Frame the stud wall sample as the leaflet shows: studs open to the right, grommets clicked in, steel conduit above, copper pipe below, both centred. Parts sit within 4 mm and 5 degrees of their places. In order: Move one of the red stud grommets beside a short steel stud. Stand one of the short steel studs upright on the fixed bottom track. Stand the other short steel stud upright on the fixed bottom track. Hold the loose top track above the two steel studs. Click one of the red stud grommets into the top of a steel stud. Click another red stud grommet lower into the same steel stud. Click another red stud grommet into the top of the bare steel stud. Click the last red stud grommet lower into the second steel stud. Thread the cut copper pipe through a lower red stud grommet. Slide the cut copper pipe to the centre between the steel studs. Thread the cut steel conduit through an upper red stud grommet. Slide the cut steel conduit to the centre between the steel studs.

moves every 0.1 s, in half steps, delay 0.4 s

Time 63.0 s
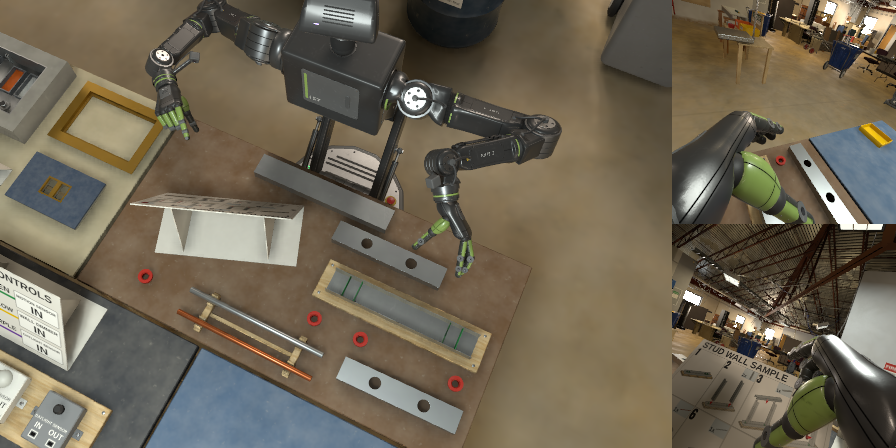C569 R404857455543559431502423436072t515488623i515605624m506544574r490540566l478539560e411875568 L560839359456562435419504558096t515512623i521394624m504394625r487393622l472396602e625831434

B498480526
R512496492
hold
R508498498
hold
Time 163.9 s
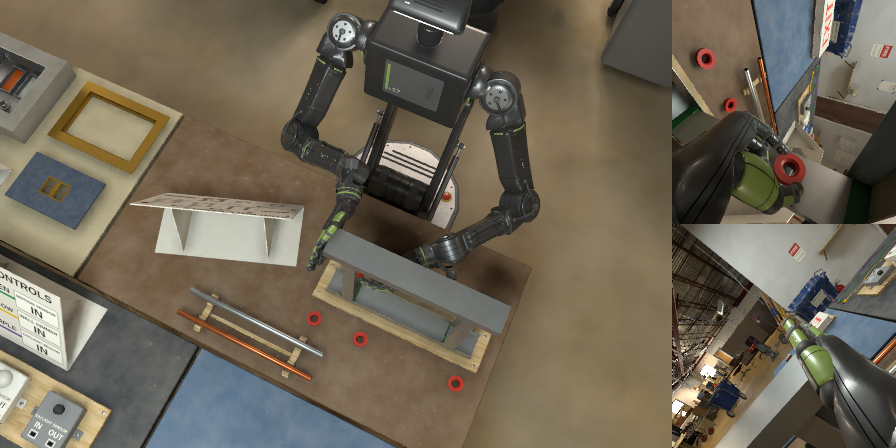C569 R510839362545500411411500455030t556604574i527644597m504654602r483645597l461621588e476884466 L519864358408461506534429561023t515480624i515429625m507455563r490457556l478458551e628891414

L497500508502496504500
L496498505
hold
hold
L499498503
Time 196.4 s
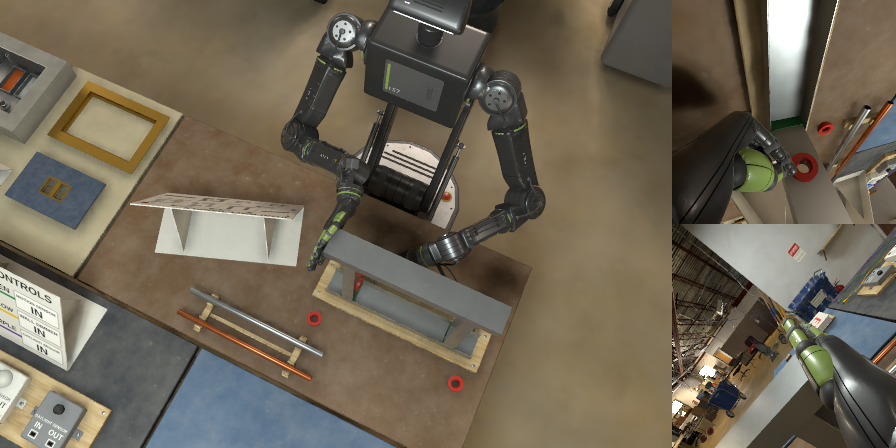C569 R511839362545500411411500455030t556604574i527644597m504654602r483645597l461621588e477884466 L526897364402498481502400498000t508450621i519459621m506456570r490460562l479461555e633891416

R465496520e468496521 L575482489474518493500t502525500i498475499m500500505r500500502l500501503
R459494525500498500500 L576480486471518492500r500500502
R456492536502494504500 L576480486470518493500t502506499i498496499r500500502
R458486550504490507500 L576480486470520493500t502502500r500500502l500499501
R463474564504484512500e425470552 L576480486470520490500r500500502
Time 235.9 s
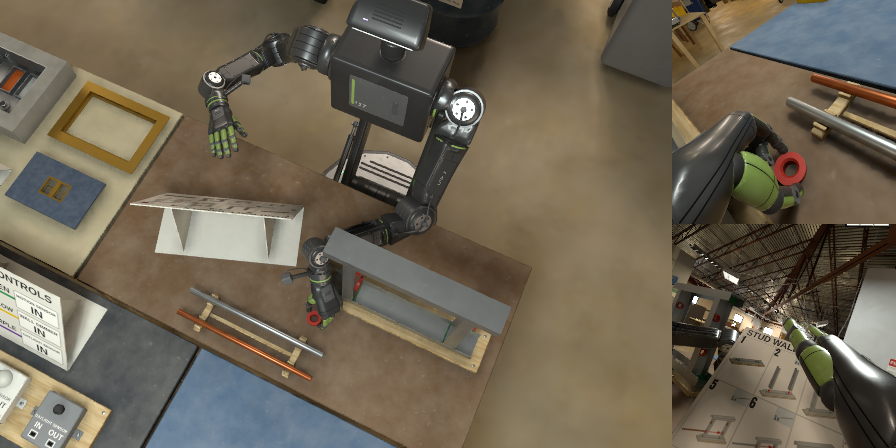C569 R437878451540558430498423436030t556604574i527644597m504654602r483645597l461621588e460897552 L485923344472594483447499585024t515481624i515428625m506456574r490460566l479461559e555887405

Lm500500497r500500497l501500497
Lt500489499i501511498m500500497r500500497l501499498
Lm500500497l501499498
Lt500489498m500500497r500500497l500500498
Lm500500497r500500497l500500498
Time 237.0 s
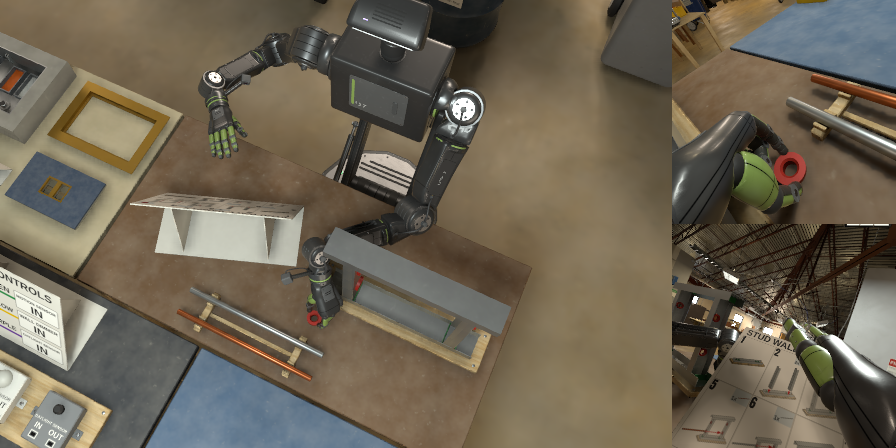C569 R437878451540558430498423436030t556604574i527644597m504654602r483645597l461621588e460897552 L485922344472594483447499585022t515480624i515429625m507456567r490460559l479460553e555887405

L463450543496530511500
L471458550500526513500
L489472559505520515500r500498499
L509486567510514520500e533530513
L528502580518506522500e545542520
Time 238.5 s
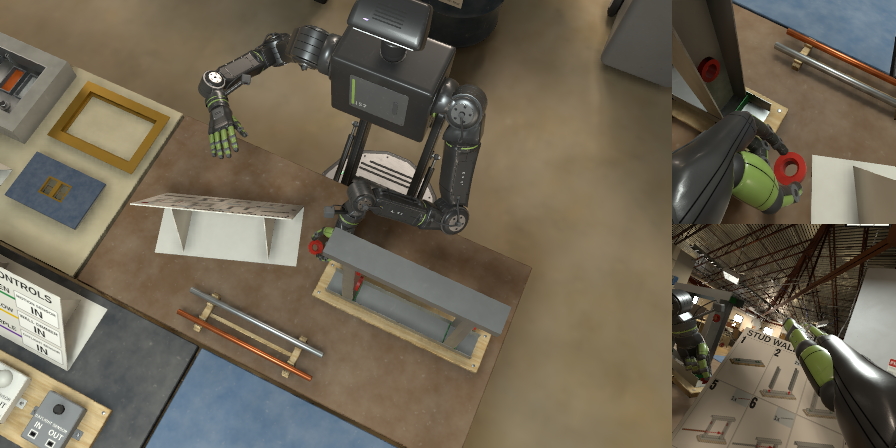C569 R437878451540558430498423436030t556604574i527644597m504654602r483645597l461621588e460897552 L488907393431571515479460589023t515480624i515429625m507455563r490457555l478458551e583901411

hold
L502498499502500499500
hold
hold
hold
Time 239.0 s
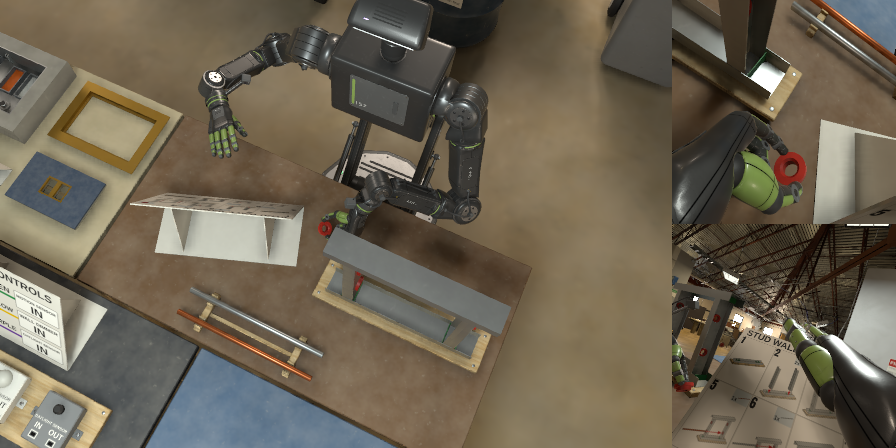C569 R437877451540558430499423436030t556604574i527644597m504654602r483645597l461621588e460897552 L494910405423561521482448583023t515480624i515429625m507455563r490457555l478458551e593906420

hold
L501500497
hold
hold
L502500499
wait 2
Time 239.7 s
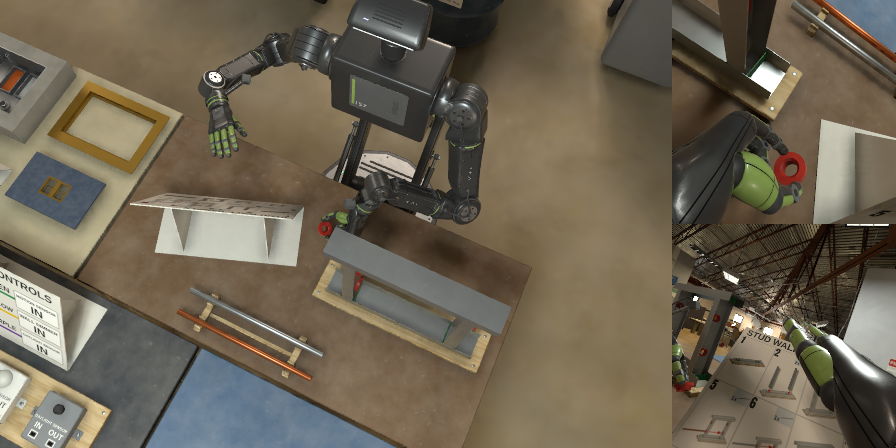C569 R437877451540558430498423436030t556604574i527644597m504654602r483645597l461621588e460897552 L494910405424561522482447583023t515480624i515429625m507455563r490457555l478458551e592906420

R502498499 B499503500
B498512500
B496525499
B494537499
B492547499
B491555499
B491559498
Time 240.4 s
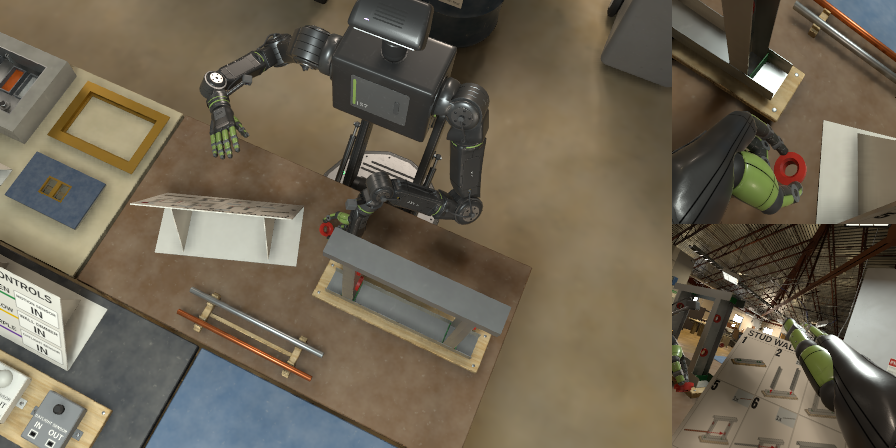C569 R440878450541558429498423436030t556604574i527644597m504654602r483645597l461621588e466897550 L498910404424561522481447583023t515480624i515429625m507455563r490457555l478458551e598906418

B490561498
B490560499
B491556499
B492549499
B493539499
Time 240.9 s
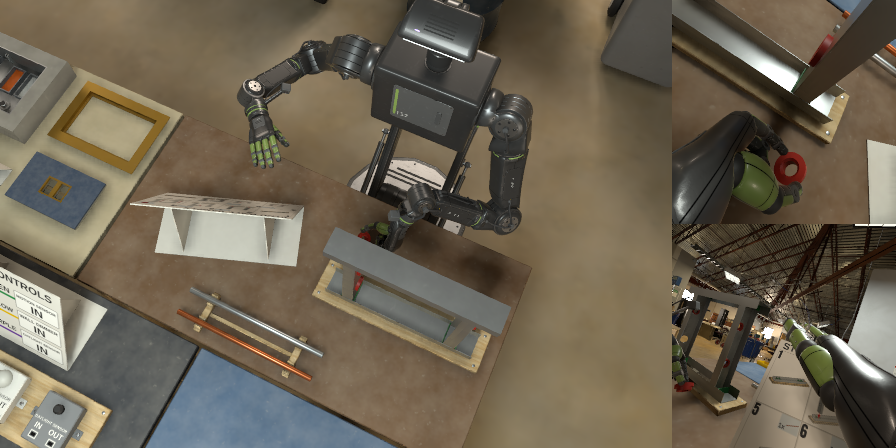C569 R468877442540558429498423436030t556604574i527644597m504654602r483645597l461621588e488897544 L525910396424561522482447583023t515480624i515429625m507455563r490457555l478458551e620906411

B495528499
B498516500
hold
hold
hold
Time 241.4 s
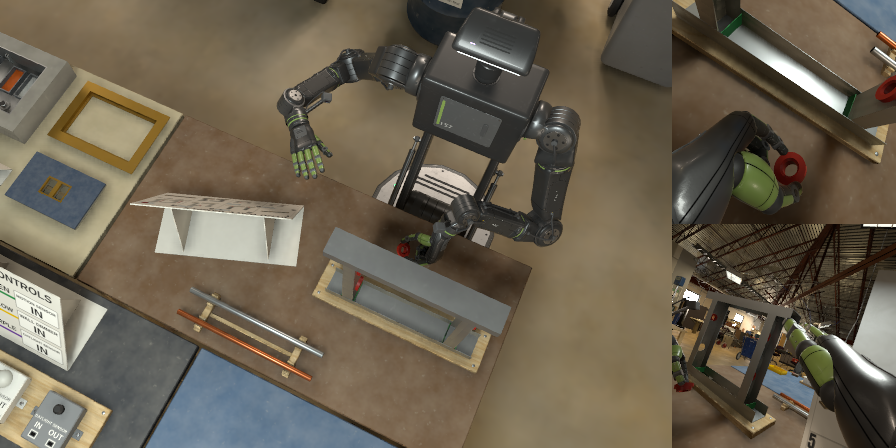C569 R496877434539559429498423436030t556604574i527644597m504654602r483645597l461621588e519897535 L552910387424560523483447583023t515480624i515429625m507455563r490457555l478458551e650906401

hold
Lt502489498
hold
hold
hold
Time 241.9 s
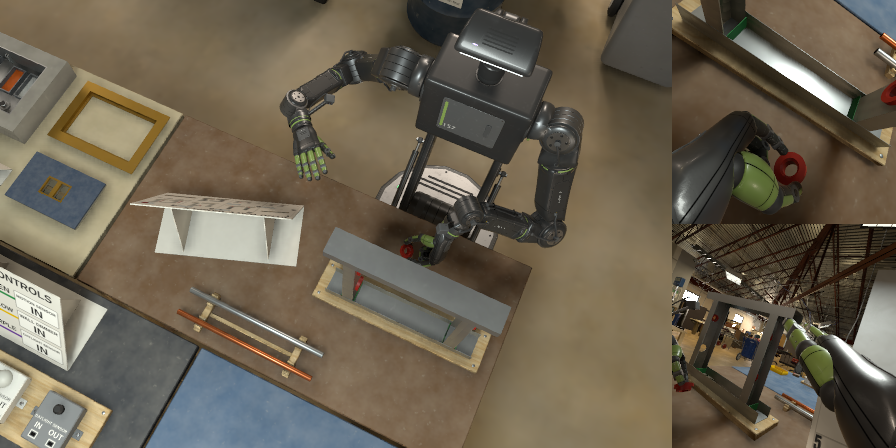C569 R495878434540558429498423436030t556604574i527644597m504654602r483645597l461621588e520897534 L552910387424561523482447583023t515480624i515429625m507455563r490457555l478458551e651906401

R498494496501502497500 L508498494504500503500
R497486490504504494500 L522494487505500506500
R496474479505510488500 L541492475510498511500
R493464472507514483500 L556492465516498514500
R486456469507516479500 L570490456522498518500
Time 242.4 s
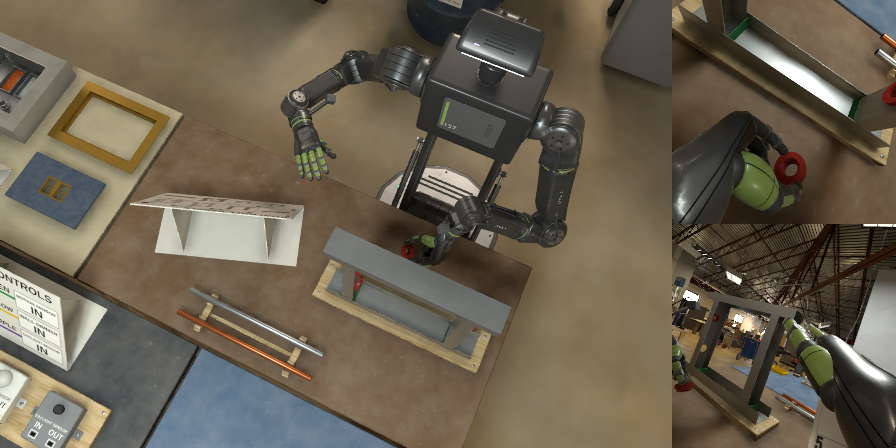C569 R496877434540558429497423436030t556604574i527644597m504654602r483645597l461621588e520897534 L553910387424560523483447583023t516480624i515429625m507455563r490457555l478458551e651906401

R484452463510520475500 L579486449524496521500
R483450462512522474500 L583486447525496523500e598464513
R483448462511522472500 L585486446527498522500
R483450462509522473500e434422511 L582484445527498522500
R486452458509520473500 L580484446525496523500
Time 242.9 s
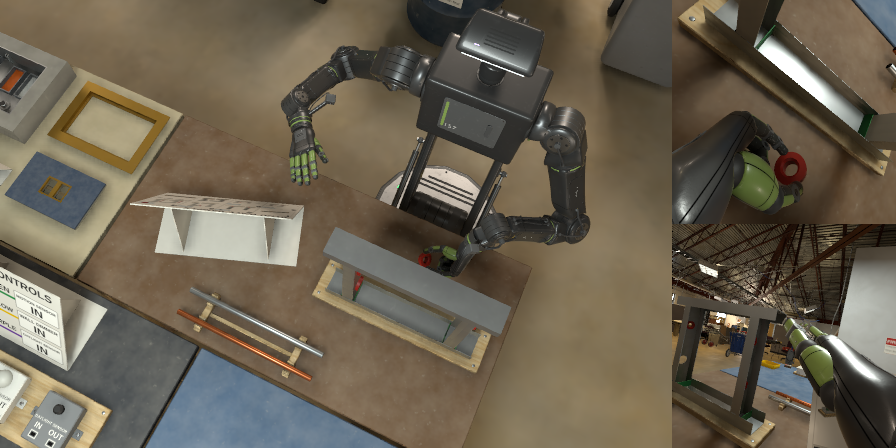C569 R492868426541557428475431432030t556604574i527644597m504654602r483645597l461621588e510890535 L569907376415544530489431572023t516480624i515429625m507455563r490457555l478458551e672903403

R490456454505518470500 L583486447525496523500
R495458451501516470500 L581486448527498522500
R502464445500514469500 L576486446527498522500
R506472441497512468500 L569486445525496519500
R510478444495510469500 L549486451524498512500
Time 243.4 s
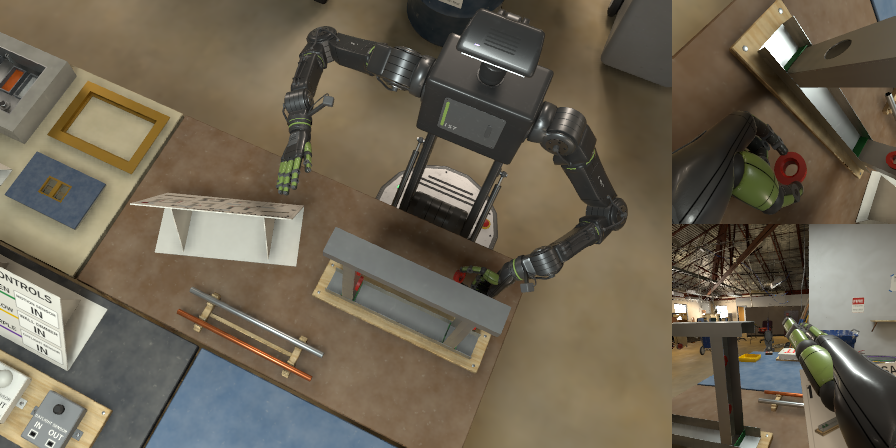C569 R488854414541552425446448434030t556604574i527644597m504654602r483645597l461621588e492870536 L592902361407517534504415552023t516480624i515429625m507455563r490457555l478458551e693893408

R511482445493510472500e471502447 L529486456523500506500
R511486447493508472500 L514490457522498500500
R513486446492508471500 L500490455522498495500
R516486443490508471500 L488490454525500492500
R519484436489508470500 L475488450527502486500
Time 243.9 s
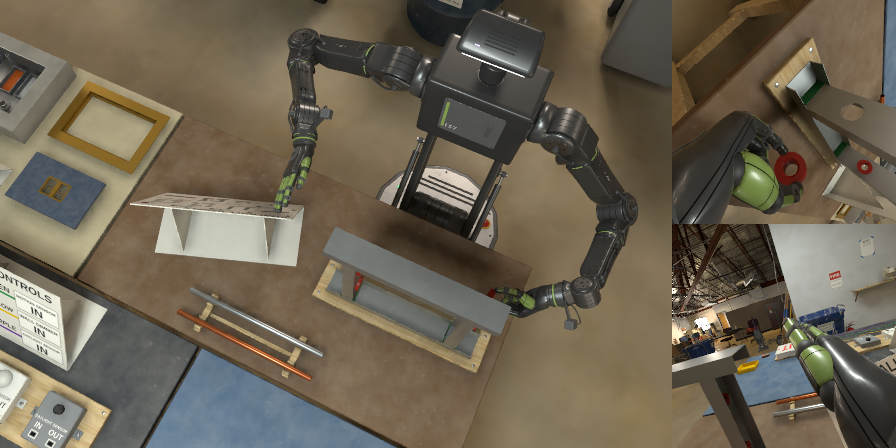C569 R489847400546540421429463440030t556604574i527644597m504654602r483645597l461621588e482863526 L607899348406496532515407533023t516480624i515429625m507455563r490457555l478458551e695890407

R520484434490508467500 L463488449527502482500
R519482432490508467500 L457490459521502485500t500489498
R523482435491508469500 L458492474515500490500
R528484444491506473500 L465494493508500494500
R531488455494506479500 L476496505
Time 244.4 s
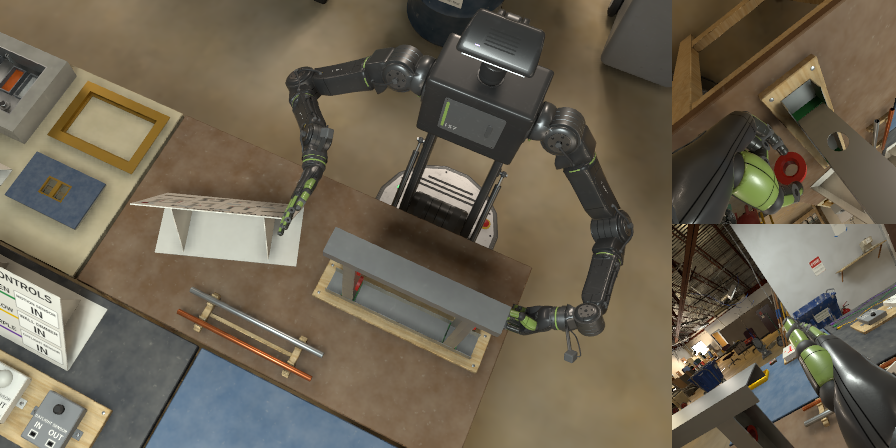C569 R493843383548519414416481449030t556604574i527644597m504654602r483645597l461621588e480877504 L604896334405496532508401509023t516480624i515429625m507455563r490457555l478458551e687885392

R537492466496504488500 L488496508
R537494477498502496500e525512456
R527498487499500498500
R517500494
R506498499
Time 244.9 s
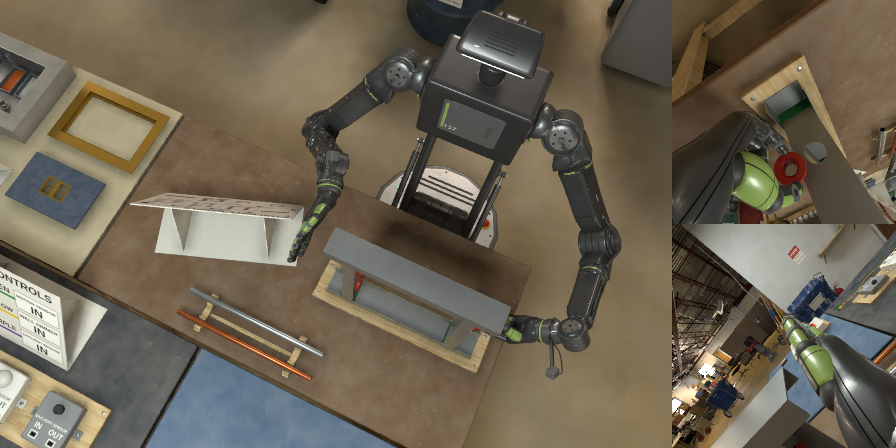C569 R501839367545501411411499455030t556604574i527644597m504654602r483645597l461621588e491892476 L595895330405499533501400499023t515480624i515429625m507455563r490457555l478458551e676882382

hold
hold
hold
hold
hold
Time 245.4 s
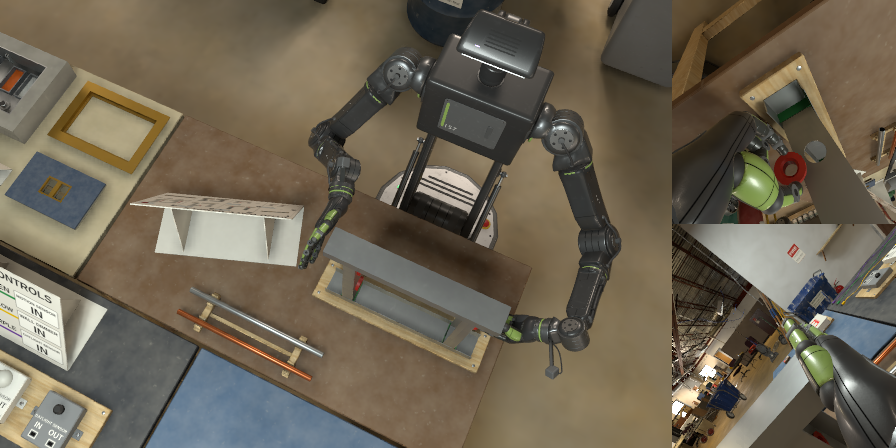C569 R506839363545500411411500455030t556604574i527644597m504654602r483645597l461621588e496894469 L595895330405499533501400499023t515480624i515429625m507455563r490457555l478458551e676883382

R501498506 L498498505
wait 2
R500496504 L499496503
hold
R499498503
L498500501
R503498501 L496502497
R506498499 L491504491501500502500
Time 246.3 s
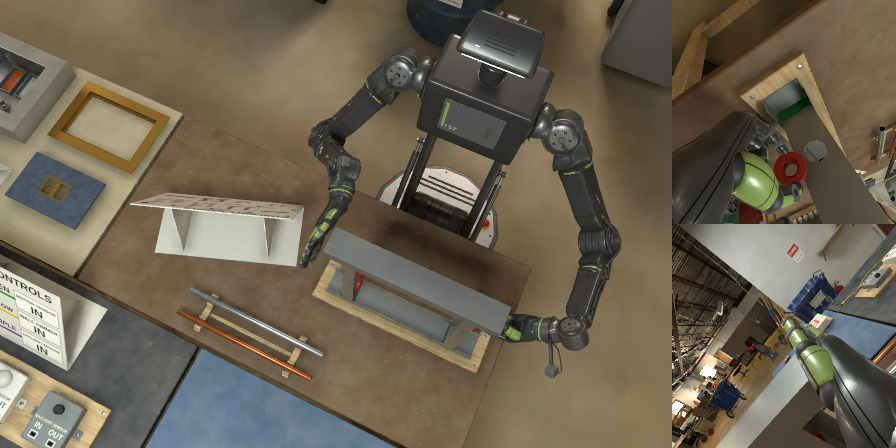C569 R506838364545500411411500455030t556604574i527644597m504654602r483645597l461621588e496895469 L594895330405499532501400499023t515480624i515429625m507455563r490457555l478458551e676883382

R510498497 L488508486503500501500
R512498496 L486510485
R514498497 L487508487
R514498497 L487504488
R513496498 L488504490500500500500
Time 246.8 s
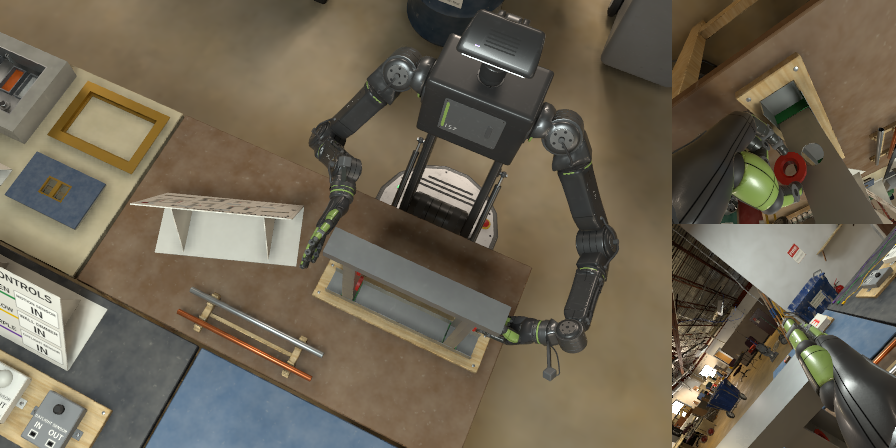C569 R507839363545500411411500455030t556604574i527644597m504654602r483645597l461621588e497895468 L593897328406498533501400498023t515480624i515429625m507455563r490457555l478458551e673883380

R506498499 L492502493
R504498500 L496502497
L495500498
L490498498
L491496500
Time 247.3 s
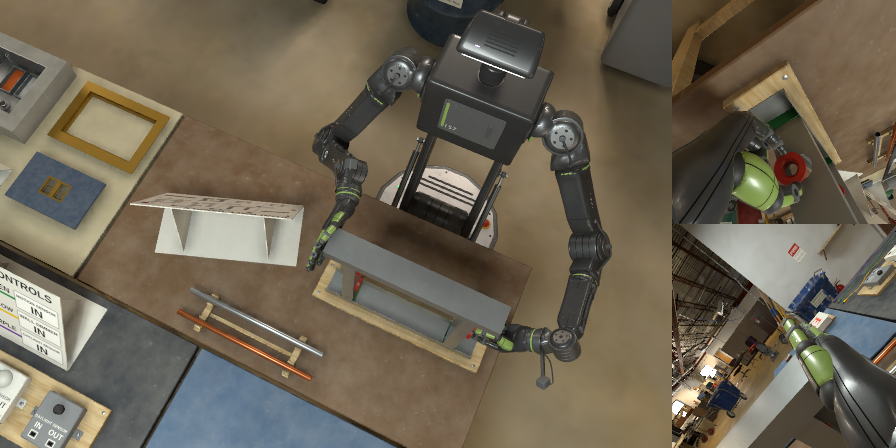C569 R510838362545500411411500455030t556604574i527644597m504654602r483645597l461621588e499896466 L589899325406498533501400498023t515480624i515429625m507455563r490457555l478458551e668882378

L491496500
L493498499
L495498498
L495496498500498500500
L496496500500496500500
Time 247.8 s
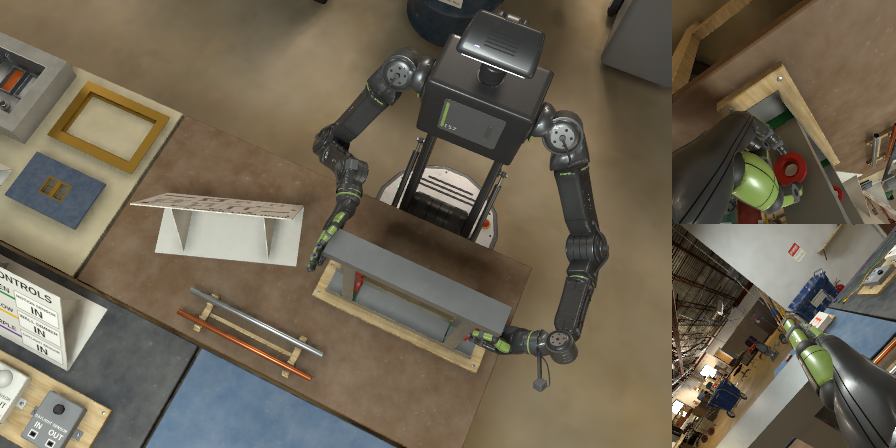C569 R511838361545500411411500455030t556604574i527644597m504654602r483645597l461621588e499896465 L587899324406498533501400498023t515480624i515429625m507455563r490457555l478458551e666882377

L498498501500492500500
L499498503500486500500
L498498510500480500500
L500498513500478500500
L500498513498482501500
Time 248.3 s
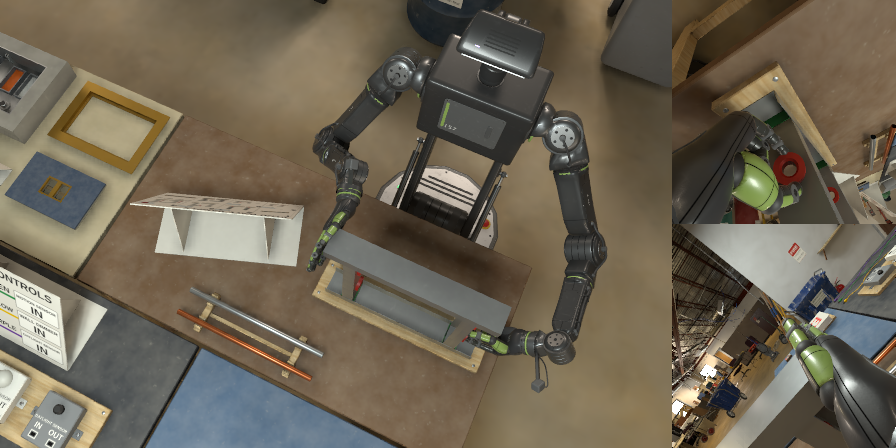C569 R511838361545500411411500455030t556604574i527644597m504654602r483645597l461621588e499896465 L586899323405498530501400498023t514480624i515429625m507455563r490457555l478458551e666882377

L499496512498488501500
L498496510500494500500
L496498506
hold
hold
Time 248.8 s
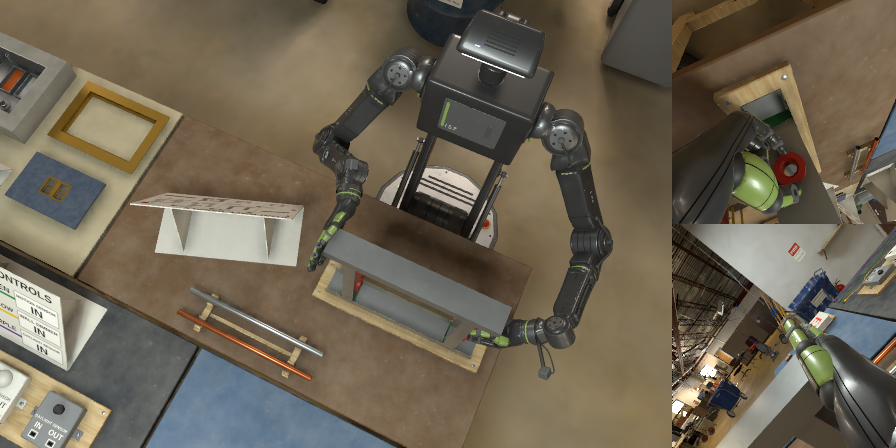C569 R511838362545500411411500455030t556604574i527644597m504654602r483645597l461621588e499896465 L586899325401498514502400499023t514480624i515429625m507455563r490457555l478458551e673886383

hold
L500498504
L502498504t501492499i501508499
Lt500497500i500503500
Lt500501500i500499500
Lt500503500i500497500
Lt500505500i500495500
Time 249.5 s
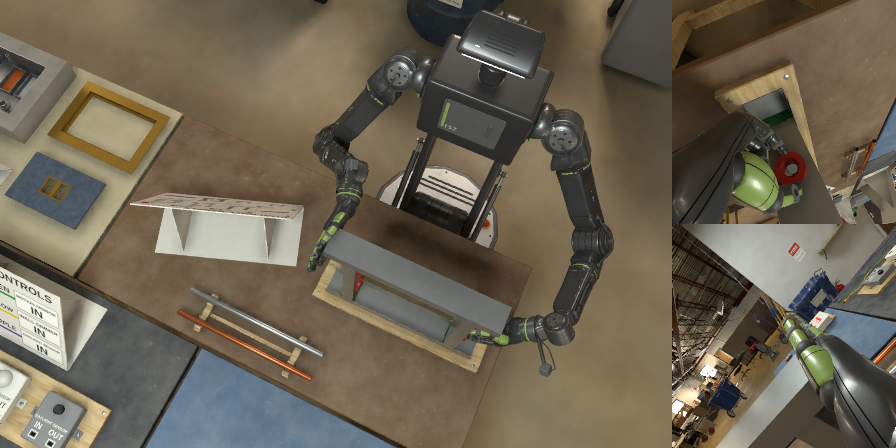C569 R511838361545500411411500455030t556604574i527644597m504654602r483645597l461621588e499896465 L586899325401498513502400499023t515480624i515429625m507455563r490457555l478458551e673887384

Lt500507500i500491500m500501505r500502504l500502504
Lt500505500i500491500m500501506l500501503
Lt500502500i500492499m500500506r500502507l501502506
Lm500500506l500501503
Li500501500m500500506r500500503l500500503
L501496502t500502500i500501501r500500502l500500502
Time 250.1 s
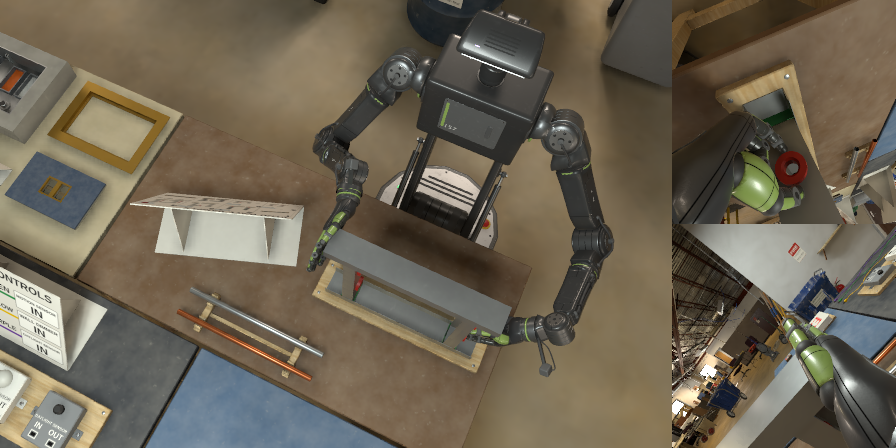C569 R511838361545500411411500455030t556604574i527644597m504654602r483645597l461621588e499896465 L586899325401498513502400498030t515485624i515424626m507455563r490457556l478458551e673887384

L504496500r500500502
L506498499r500500502
L510498497r500500502l500500501
L512498496
L509498495r500501501
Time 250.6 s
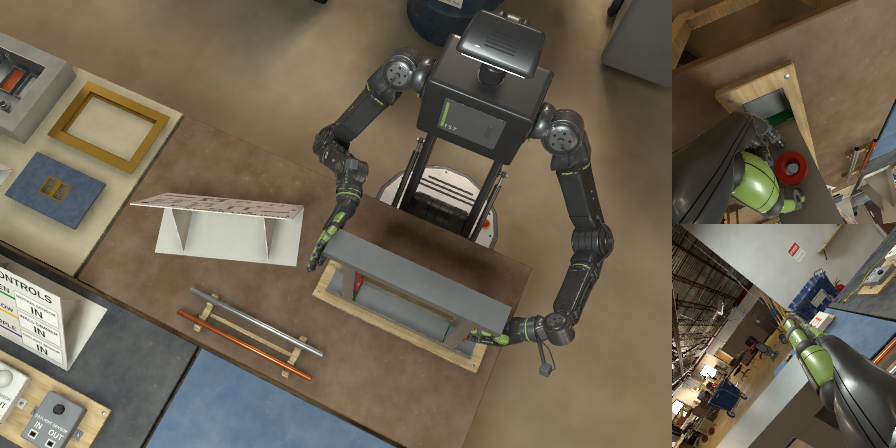C569 R511838361545500411411500455030t556604574i527644597m504654602r483645597l461621588e499896465 L586899325401498513502400498036t515488624i515418626m507456574r490459563l478460558e673887384

L504498496l501500501
hold
Ll501501501
hold
hold
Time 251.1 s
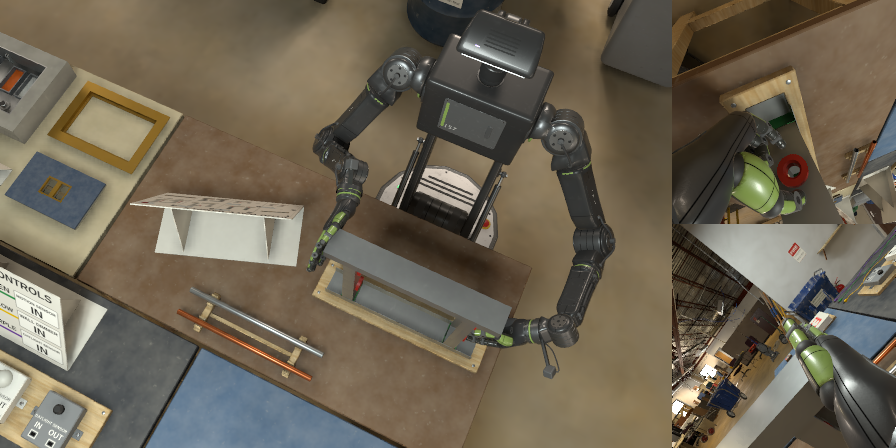C569 R511838361545500411411500455030t556604574i527644597m504654602r483645597l461621588e499896465 L589899324401498513502400498037t515489624i515418626m507456574r490459566l478460559e674886384

Lt500495500i500504500
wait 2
Lt500496500i500505500
Lt500496500i500505500
Li500506500
Lt500496500i500506500
